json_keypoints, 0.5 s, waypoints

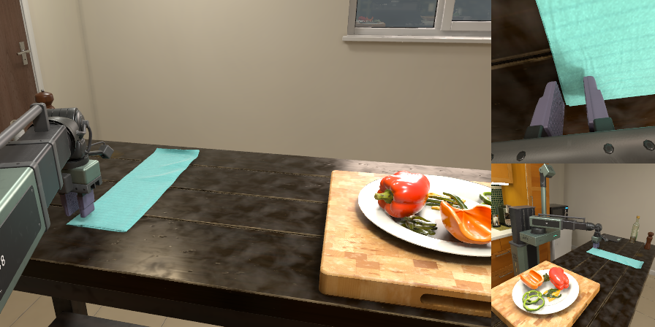R 585 221 26, 0 -1 -100, 0 -100 1, 26. Base. Camera -111 -317 453, 90 22 -38, 24 -97 -1
{"arm": {"points": [584.7, 222.2, 145.8, 584.9, 244.2, 25.7, 584.8, 198.4, 26.0]}, "base": [0.0, 0.0, 0.000]}

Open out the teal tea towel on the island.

{"arm": {"points": [584.6, 222.3, 136.5, 584.9, 244.2, 16.4, 584.8, 198.4, 16.7]}}
